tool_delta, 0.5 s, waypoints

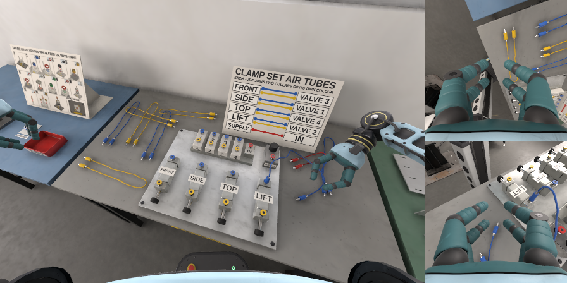R 329 470 214, -64 57 -50, -62 0 79, 25, tips 19 -21 131, 19 21 131, -19 21 131, -19 -20 131. L -552 376 305, 12 99 -8, 55 0 83, 25, tips 19 20 131, 19 -20 131, -19 -20 131, -19 20 131. Base. Head -1 52. Camera 610, 0 79 62, 100 0 0

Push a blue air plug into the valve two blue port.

R445490526465520520500i500500500m500501500r500500500 L500500500t500500500i500500501m500500501r500500501 B500500500
